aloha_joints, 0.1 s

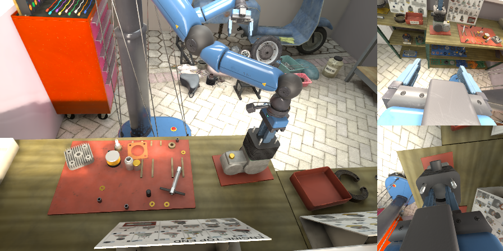R joints 10 46 45 0 -91 -46, 677 -324 205, 1 0 -100, 58 -81 1, 27. L joints 30 -6 126 63 -111 -68, 406 190 317, 33 -77 -54, -92 -39 0, 94. Torso joints 814. Base. Camera 612 -946 803, -24 65 -72, 90 43 8
[0.522, -0.105, 2.193, 1.101, -1.934, -1.179, 1.00, 0.181, 0.811, 0.788, 0.000, -1.590, -0.805, 0.29, 0.814, 0.000, 0.000, 0.000]

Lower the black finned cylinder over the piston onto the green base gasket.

[0.527, -0.107, 2.196, 1.104, -1.938, -1.180, 1.00, 0.183, 0.782, 0.857, 0.012, -1.626, -0.807, 0.39, 0.814, 0.000, 0.000, 0.000]
